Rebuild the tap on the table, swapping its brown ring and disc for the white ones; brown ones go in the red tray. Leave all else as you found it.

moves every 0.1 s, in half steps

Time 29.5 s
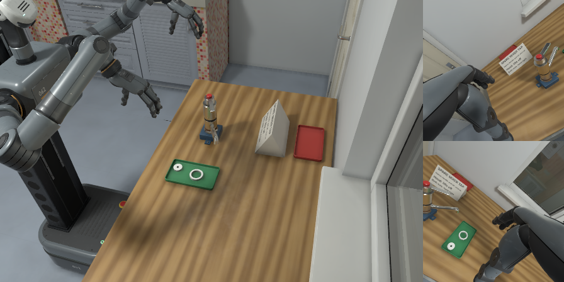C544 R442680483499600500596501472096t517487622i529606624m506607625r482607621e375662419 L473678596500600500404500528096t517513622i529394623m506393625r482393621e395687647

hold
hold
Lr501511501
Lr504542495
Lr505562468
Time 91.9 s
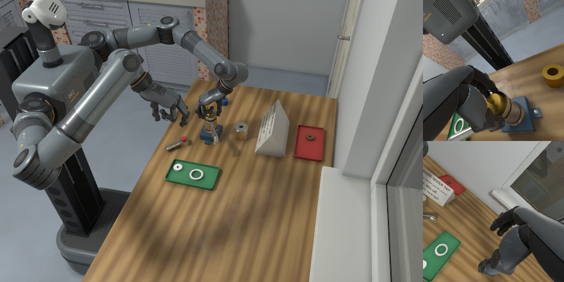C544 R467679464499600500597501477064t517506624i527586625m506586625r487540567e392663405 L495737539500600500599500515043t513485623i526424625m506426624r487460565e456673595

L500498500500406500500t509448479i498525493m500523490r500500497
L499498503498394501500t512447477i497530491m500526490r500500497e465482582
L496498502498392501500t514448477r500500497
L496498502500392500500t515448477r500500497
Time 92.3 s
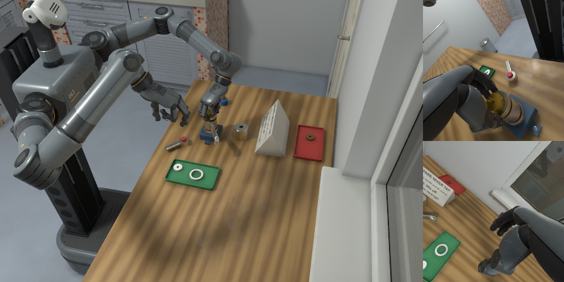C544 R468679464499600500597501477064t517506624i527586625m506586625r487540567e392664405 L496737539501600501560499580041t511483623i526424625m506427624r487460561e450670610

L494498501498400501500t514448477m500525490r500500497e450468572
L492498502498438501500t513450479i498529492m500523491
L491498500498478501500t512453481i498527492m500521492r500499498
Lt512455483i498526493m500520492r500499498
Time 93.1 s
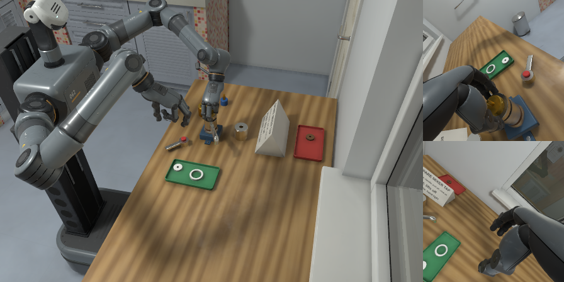C544 R468679464499600500597501478064t517506624i527586625m506586625r487540567e392664405 L493737539500600501529499596047t511493624i526429624m506429624r487459558e442665620

L429502442499520503500t503497500i500495500m500498500
L462498427497520499500t501490500i501492501m500495501
R499502489 L511498429499522498500t497489499m500496500
L547500449500522500500t494498499i501494500m500494500r500501501
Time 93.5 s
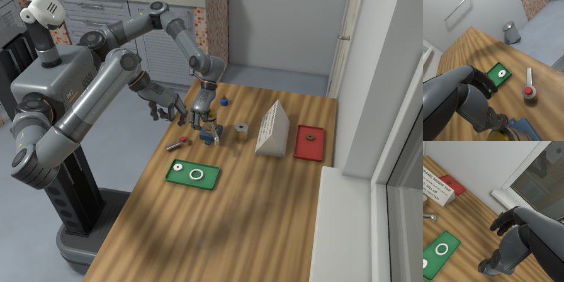C544 R466678463499600500597501477064t517506624i527586625m506586625r487540567e392664405 L487736525500600500542500591046t519485623i527420625m506424625r487459558e446667615

L559502488500522500500t494509499i501490500m500490500r500501504e530514451
R503500507 L548502528500520500500t497511500m500491500r500501506e516510473
R498496510 L524498557499518498500i500497500m500495500r500500506e501504502
L496500568500518500500t502507500i500502500
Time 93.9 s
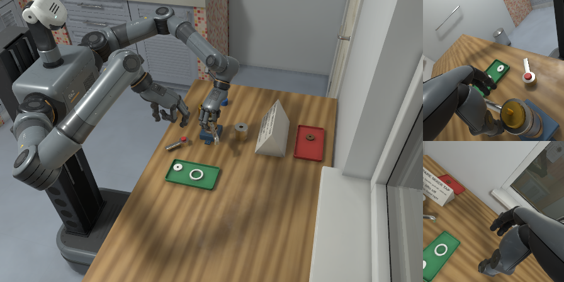C544 R467679464499600500597501477064t517506624i527586625m506586625r487540567e392664405 L496737531500600500554500584065t509495623i527412625m506415625r487460565e451669608

L466500560500518500500t506504500i500503499r500500502
L442500536500518500500t508499501
L432498501500518500500t509495501i500501500r500500501
L438498467500518500500t506492501
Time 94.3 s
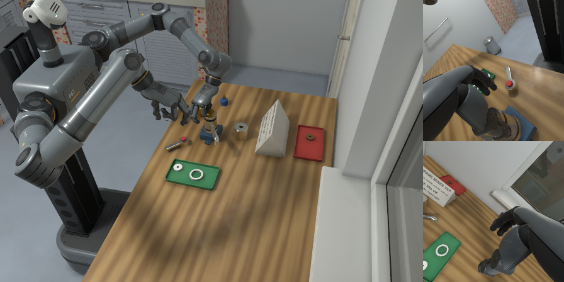C544 R468678465499600500597501478064t517506624i527586625m506586625r487540567e392664406 L487737538500600500563500578070t518501623i527415624m506415625r487460566e446668616

R497500493 L467498443501520502500t502489500e520498467
R500502491 L501498436500522500500t497488500
L537498452499522498500t492492500
L557502480500520500500t489500500
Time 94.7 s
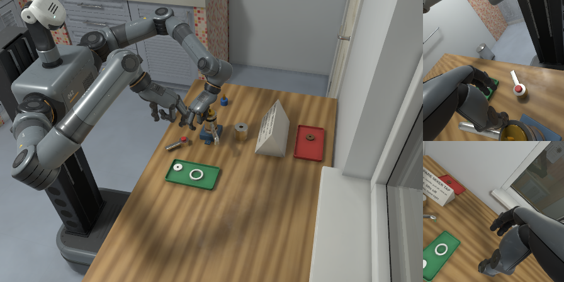C544 R467679463499600500597501477064t517506624i527586625m506586625r487540567e392664405 L487736527500600500574500567050t521482623i527415625m506415625r487460567e451669607

L554504521500520500500t492506501
R503500505 L538502553500518500500t495509501
R500498509 L506502570500518500500t499511501e488496526
L476502571500518500500t505509500e480488542
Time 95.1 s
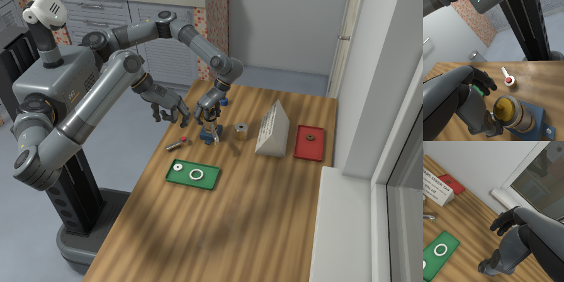C544 R468679463499600500597501477064t517506624i527586625m506586625r487540567e392664405 L493736536500600500583500556066t506498623i527415625m506415625r487460567e453671604

L446500549502518499500t510501501
L431500517502518499500t511493501
L437498474501518502500t507489501
R497500493 L461498445501520502500t502487500
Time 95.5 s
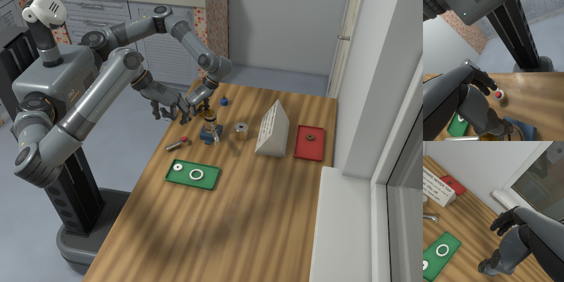C544 R467678465499600499598501478064t517506624i527586625m506586625r487540567e393664406 L482737540500600500588500547067t523499623i527415625m506415625r487460567e449670611

R499502489 L497498437500520500500t497489500
L532500445499522498500t494494500e531508433
L553502477500522500500t492503500e524506438
L560504514500520500500t492509500
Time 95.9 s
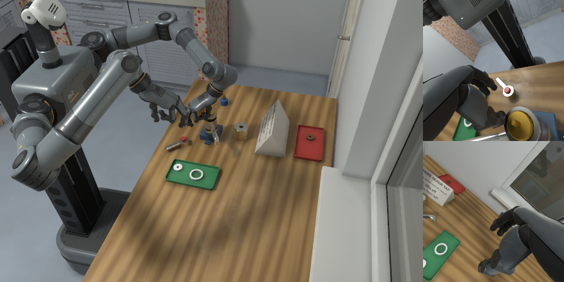C544 R467679463499600500597501477064t517506624i527586625m506586625r487540567e391664405 L485736529500600500594500533047t520479623i527415625m506415625r487460567e455671599

R505500506 L545502550500518500500t494512501
L518502573500518500500t498513501
R500498509 L484502576500516500500t505509501
R497496508 L454502559500516500500t510500501
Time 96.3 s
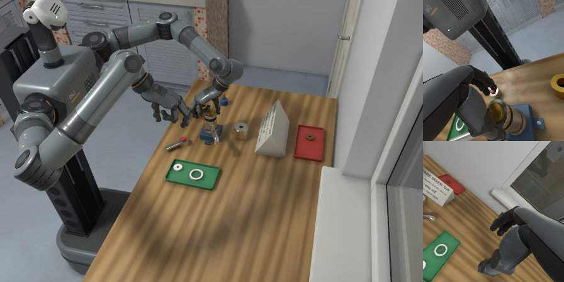C544 R468679464499600500597501477064t517506624i527586625m506586625r487540567e392664405 L490736543501600500598500519072t511504622i527415625m506415625r487460567e454672602

L435500521501518502500t511492501e482488537
L432498483501520502500t505487501e493486510
R496500491 L459498451500520500500t500488500
R499502487 L492498435500520500500t495491500
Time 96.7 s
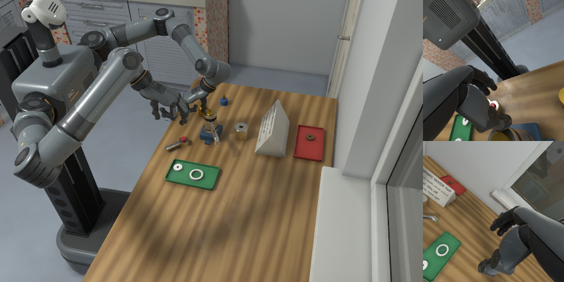C544 R467678465499600500598501478064t517506624i527586625m506586625r487540567e393664406 L479736540500600500600500507054t525486623i527415625m506415625r487460567e452670606

L528500445500522500500
L551502463500522500500t492505500
L551504472500520500500t494511501
R503500507 L542504481500518500500t497513501
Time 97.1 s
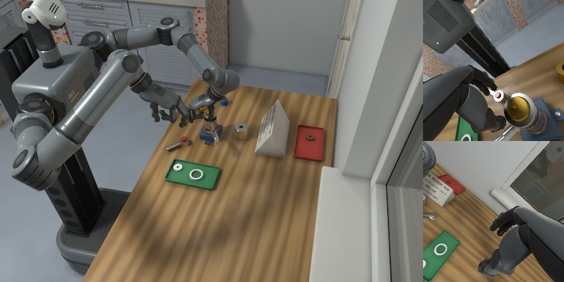C544 R467679463499600500597501477064t517506624i527586625m506586625r487540567e391664405 L488736531499600500600501492057t515488624i527415625m506415625r487460567e457673592

R501500506 L541498523500518500500t500506500e506500475
L545496563499516498500e498492510
L532496554499510498500t502500500e498496514
hold
